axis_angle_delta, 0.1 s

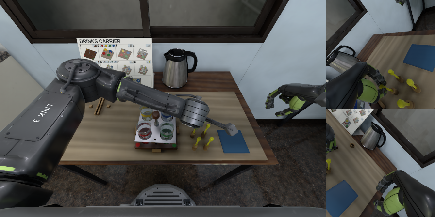R 384 -406 217, 0 0 -100, 97 26 0, 21, tips 15 29 124, 24 65 125, 6 65 125, -10 40 66, -21 39 59. L 377 -145 122, 0 0 -100, -87 50 0, 5, tips 15 -35 125, 24 -53 125, 7 -59 126, -10 -41 59, -21 -41 53. Base. Head 0 52. Camera 97 -3 585, 62 0 -78, 0 -100 0

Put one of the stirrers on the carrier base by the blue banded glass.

right gripper: 2.1; thumb: 0.0 0.0 0.0; index: 0.0 0.0 0.0; middle: 0.0 0.0 0.0; ring: 0.0 0.0 0.0; little: 0.0 0.0 -0.1
left position: 0.0 0.0 1.4; gripper: 0.0; thumb: 0.0 -0.6 -0.1; index: -0.1 0.2 -0.1; middle: 0.0 0.5 -0.2; ring: 0.0 0.0 0.0; little: 0.0 0.0 0.0
base: 0.0 0.0 0.0
